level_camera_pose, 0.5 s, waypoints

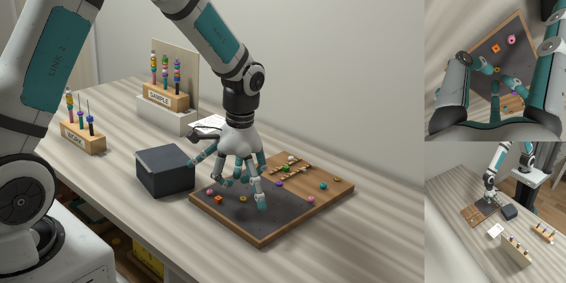R 70 547 863, -1 100 0, 73 0 68, 22, tips 0 -19 133, 111 -36 131, 11 15 132, -11 16 132, -113 -37 129. Base. Camera 622, 2 46 89, 100 -3 0
R517637466499600500573500568022t500500500i500500500m500500500r500500500l500500500 B500500500

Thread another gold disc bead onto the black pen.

R523641465500600500577500564022i502499498
